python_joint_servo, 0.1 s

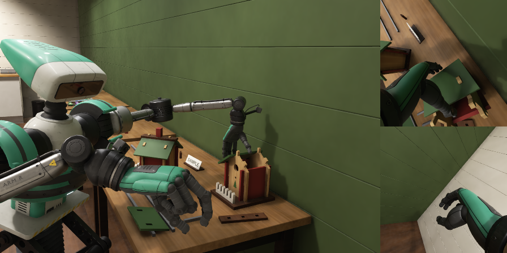R joints 72 76 -42 119 53 -52 40, 596 -284 295, 54 7 -84, 83 11 55, 25, tips 15 27 125, 24 67 126, 7 67 125, -10 40 66, -21 39 59. L joints 112 68 -94 65 88 -101 131, 541 529 155, 38 -38 -84, 60 -59 54, 96, tips 15 18 120, 21 -111 122, 4 -112 123, -13 -112 119, -28 -109 99. Torso joints 192. Base. Camera 748 -763 576, -31 92 -23, 95 32 2
right.servo_j([1.264, 1.329, -0.735, 2.069, 0.930, -0.903, 0.703])
right.gripper.move(0.025)
right.move_thumb(0.015, 0.027, 0.125)
right.move_index(0.024, 0.067, 0.126)
right.move_middle(0.007, 0.067, 0.125)
right.move_ring(-0.010, 0.040, 0.066)
right.move_little(-0.021, 0.039, 0.059)
left.servo_j([1.956, 1.191, -1.633, 1.129, 1.532, -1.769, 2.290])
left.gripper.move(0.096)
left.move_thumb(0.015, 0.018, 0.120)
left.move_index(0.021, -0.111, 0.122)
left.move_middle(0.004, -0.112, 0.123)
left.move_ring(-0.013, -0.112, 0.119)
left.move_little(-0.028, -0.109, 0.099)
torso.move(0.192)
base.move(0.000, 0.000, 0.000)

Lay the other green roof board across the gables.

right.servo_j([1.264, 1.330, -0.735, 2.069, 0.931, -0.901, 0.703])
right.move_ring(-0.010, 0.040, 0.065)
left.servo_j([2.002, 1.200, -1.606, 1.146, 1.508, -1.834, 2.276])
left.move_index(0.021, -0.111, 0.121)
left.move_middle(0.004, -0.111, 0.122)
